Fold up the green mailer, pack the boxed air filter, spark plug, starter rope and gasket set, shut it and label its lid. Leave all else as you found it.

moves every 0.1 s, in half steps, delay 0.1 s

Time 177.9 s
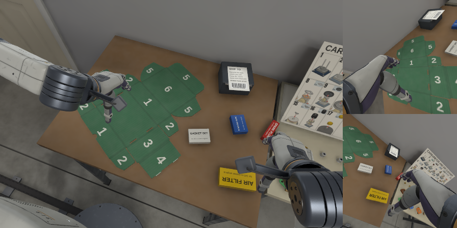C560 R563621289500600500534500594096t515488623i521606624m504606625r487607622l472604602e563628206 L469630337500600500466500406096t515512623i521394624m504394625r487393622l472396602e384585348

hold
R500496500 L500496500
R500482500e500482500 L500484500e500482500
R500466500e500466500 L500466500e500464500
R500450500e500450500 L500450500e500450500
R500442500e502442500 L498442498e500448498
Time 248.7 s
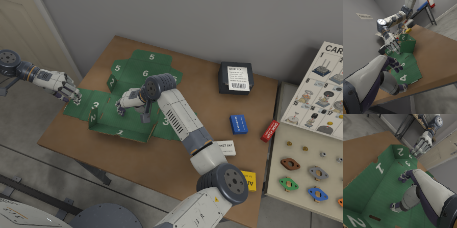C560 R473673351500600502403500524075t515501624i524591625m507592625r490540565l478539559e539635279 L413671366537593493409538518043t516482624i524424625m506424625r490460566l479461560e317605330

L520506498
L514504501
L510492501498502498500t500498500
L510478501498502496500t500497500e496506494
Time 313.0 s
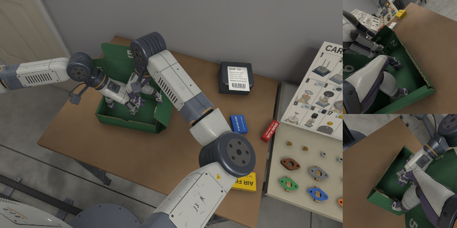C560 R489650351541591491411542519050t515511624i523576625m507576625r490541565l478539559e538614291 L463673357502600501403502522064t515494624i524414626m506416625r490459565l479461558e360626347

Rt500507500r500499501
Rt500505500
R498496506t500504500
R492486507
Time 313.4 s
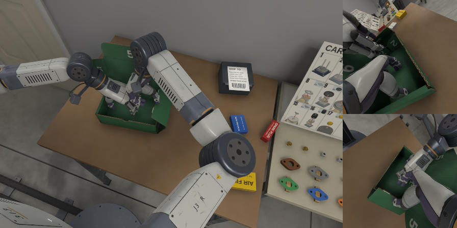C560 R489650351541591491411542519043t515518624i523576625m507576625r490540566l478539559e538614291 L463673357502600501403502522064t515494624i524414626m506416625r490459565l479461558e360626347

R487474507
R485472507t499500500
R498466506501500508500t500498500
R522458500504500524500
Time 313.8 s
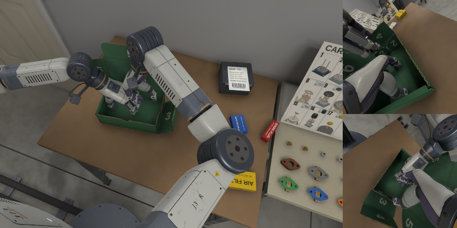C560 R487646351541591491411542519041t515520624i523576625m507576625r490540566l478539559e537612293 L463673357502600501403502522064t515494624i524414626m506416625r490459565l479461558e360626347

R542450495507500536500t500498500
R552450492507500542500
R550450494507500542500
R548452494507500542500
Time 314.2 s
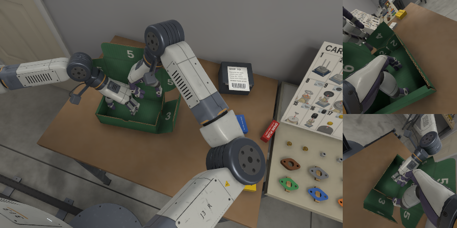C560 R492637350523597495405523520043t515518624i523576625m507576625r490540566l478539559e543613287 L463673357502600501403502522064t515494624i524415626m506416625r490459565l479461558e360626347

R548452494507500540500
R548456494507500540500
R550466494509500541500e527512456
R550482492507500542500
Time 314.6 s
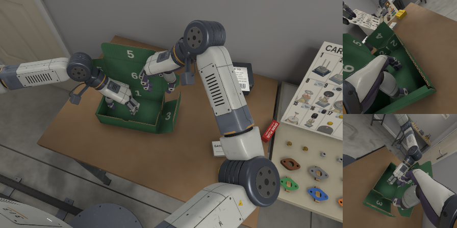C560 R500626348492600501402492520043t515518624i523576625m507576625r490540566l478539559e551616276 L463673357502600501403502522064t515494624i524414626m506416625r490459565l479461558e360626347

R548508492507500540500
R548536492507500540500
R546560494507500540500
R548578494507500542500
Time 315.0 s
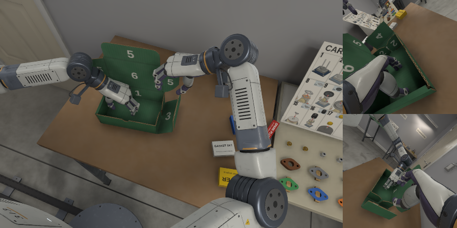C560 R508627346466594507408465519043t515518624i523576625m507576625r490540566l478539559e553624267 L463673357502600501403502522064t515494624i524414626m506416625r490459565l479461558e360626347

R548586492507500542500
R548590492507500542500
R548590492507500540500
R544592495507500540500
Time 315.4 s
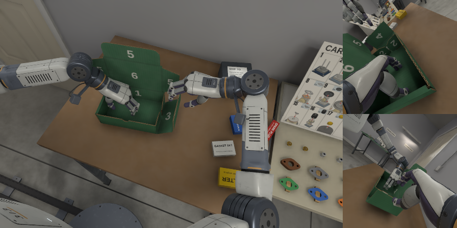C560 R516640344444582511419443517043t515518624i523576625m507576625r490540566l478539559e551633261 L463673357502600501403502522064t515494624i524414626m506416625r490459565l479461558e360626347

R536594495507500540500
R522604498507500538500e463540517
R508588501506500528500
R500550504
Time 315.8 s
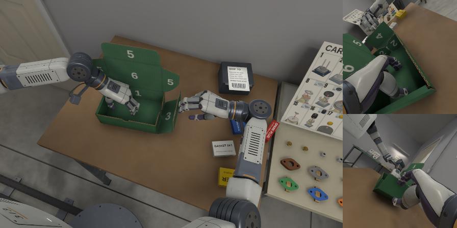C560 R522657342424564516438423513043t515518624i523576625m507576625r490540566l478539559e545642262 L463673357502600501403502522064t515494624i524414626m506416625r490459565l479461558e360626347

R500516504
hold
hold
R481500508
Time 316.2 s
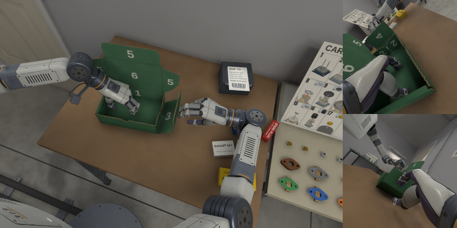C560 R522663342421559517442419512043t515518624i523576625m507576625r490540566l478539559e543644263 L463673357502600501403502522064t515494624i524414626m506416625r490459565l479461558e360626347

R459498511498500498500
R443498513
R443496513498500496500
R445492512497500492500i501500500
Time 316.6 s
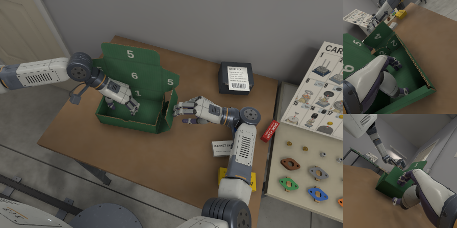C560 R514662344422560516441420513043t515518624i523576625m507576625r490540566l478539559e542647261 L463673357502600501403502522064t515494624i524414626m506416625r490459565l479461558e360626347

R445488512497500484500
R447484512494500474500e515488493
R447482514491500465500m500498500e524474498
R455484516491500459500
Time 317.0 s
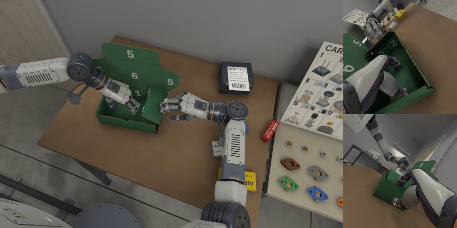C560 R503659345430570514432428514043t515518624i524576625m507576625r490540566l478539559e544645260 L463673357502600501403502522064t515494624i524414626m506416625r490459565l479461558e360626347

R459490513491500459500
R469498512491500459500m499500501
R473504510491500459500m499501501
R481510510491500459500
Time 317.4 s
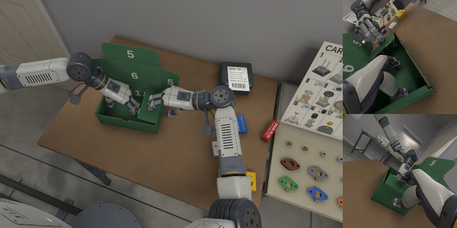C560 R497658346449585510417448518043t515518624i524576625m506575625r490540566l478539559e546641262 L463673357502600501403502522064t515494624i524414626m506416625r490459565l479461558e360626347

R487514507491500459500
R489518507491500459500
R491518507491500459500
R491518507491500459500m501501500
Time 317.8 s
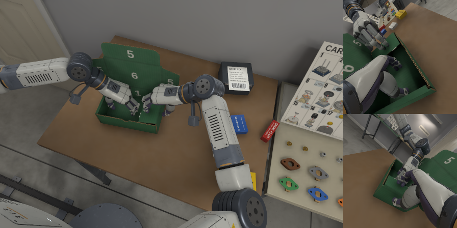C560 R494660347478597504405477520043t515518624i524576625m506576625r490540566l478539559e548634268 L463673357502600501403502522064t515494624i524414626m506416625r490459565l479461558e360626347

R492518507491500461500
R494514506494500474500
hold
hold
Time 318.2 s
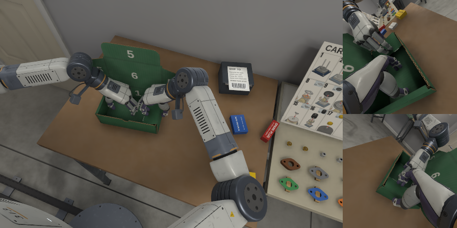C560 R494662347499600500402499521044t515518624i524576625m507577625r490540566l478539559e547631272 L463673357502600501403502522064t515494624i524414626m506416625r490459565l479461558e360626347

Rm500499500
hold
hold
R504506504i499495500
R506508504498500502500
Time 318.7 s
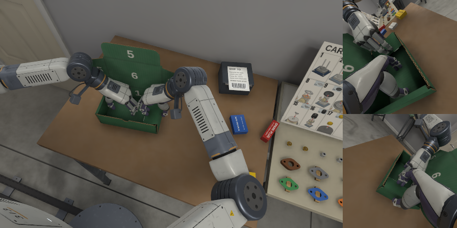C560 R494662347500600500402500521044t515517624i524576625m507576625r490540566l478539559e547631272 L463673357502600501403502522064t515494624i524414626m506416625r490459565l479461558e360626347

R508510503498500504500
R508510503500500504500t501507499i500499500m500497499
R510512503500500504500t501508499i500498500r500501498l501500499
R510512501500500504500t500508499i500497499m500496499l501500498
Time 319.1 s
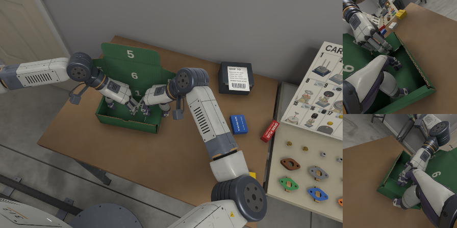C560 R495663347498600500402498521041t515518624i524573625m507576625r490540566l478539559e547631271 L463673357502600501403502522064t515494624i524414626m506416625r490459565l479461558e360626347

R510512501500500504500t500505499i500496499r500500498
R512512501500500504500t500503500i499495499m499495499r500500498
R512512503l500500499
R514514503500500504500m500495499
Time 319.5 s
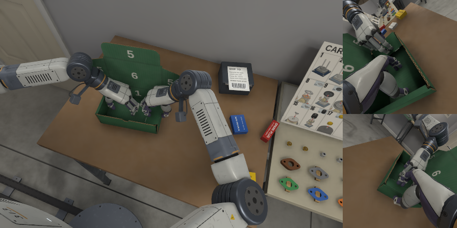C560 R495664347495600501402494520036t515523624i524574625m506576625r490540564l479539558e547632270 L463673357502600501403502522064t515494623i524414626m506415625r490459565l479461558e360626347

R514514503501500508500t500502500i500496500
R514514503501500514500
R512514503503500516500m500497500
R510512503503502516500t500503499i500494499m500495499
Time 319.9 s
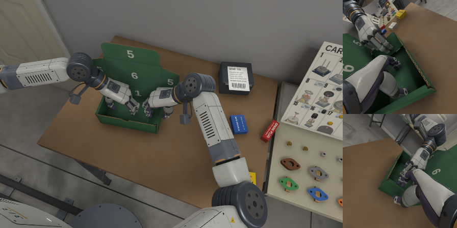C560 R497666347489599502403489520033t515526624i524574626m506574625r490541563l479539557e547634268 L463673357502600501403502522064t515494624i524414626m506415625r490459565l479461558e360626347

hold
R508510501498500506500m500496499
R508510503498500502500t500501500
hold
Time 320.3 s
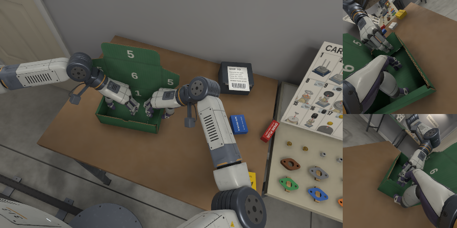C560 R497666347481598504404481520029t516528623i524572625m507572625r490541562l479539557e547635266 L463673357502600501403502522064t515494623i524414626m506415625r490459565l479461558e360626347

hold
hold
R502504504500500500500 L502504504500500500500
hold
Rt500501500i499494499m499496499
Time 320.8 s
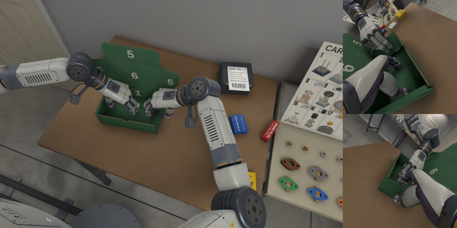C560 R497666347481598504404481520028t516528623i524571625m507572625r490541562l479539557e547636266 L463673357501600501403501522064t515493624i524414626m506415625r490459565l479461558e360626347

Rt500502500
Rm500497500
Rt500503500i500497500
Rt500504499i500497500
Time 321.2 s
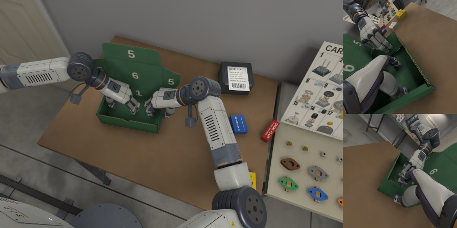C560 R497666347481598504404481520026t515528623i523569625m506570625r490541562l479539557e547635266 L463673357502600501403501522062t515492624i524415626m506414626r490459565l479461558e360626347

Ri500496500m500498500
Rt500505499m500497500
R502508500498500502500t500506499i500495499m500496499 L500510502
R504512498t500508499i499495499m500496499l500501499 L500516502
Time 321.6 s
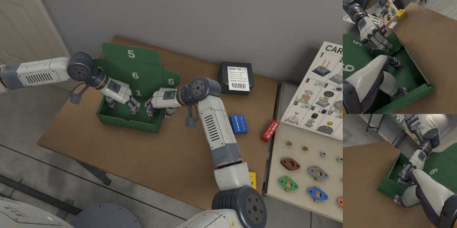C560 R497666347481598504404481520025t515529623i524569626m506569625r490541562l479539557e547635266 L463673357502600501403501522062t515492624i524415626m506414626r490459565l479461558e360626347

R506516498498500502500t501509498i499494499m500496499r500500499 L500520500
R506520496498500502500t501510498i499494499m500495499 L498524500
R506522498t502511497i500493499m500494499l500500499
R504526498t502512496i500493498r500500499
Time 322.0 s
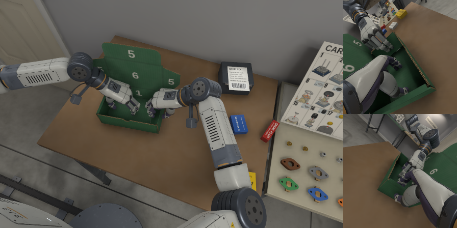C560 R497666347480598505404480520021t515531623i523566625m507566625r490542561l479540556e547636266 L463673357502600501402502522063t515492624i524415626m506415625r490459565l479461558e360626347

R504528498t502513496i499492498m499494498 L498524502
R504530498i499491497m499493497l500500499
R504534498t502514496
R506536498t502515496i499491498m500493498r500498500
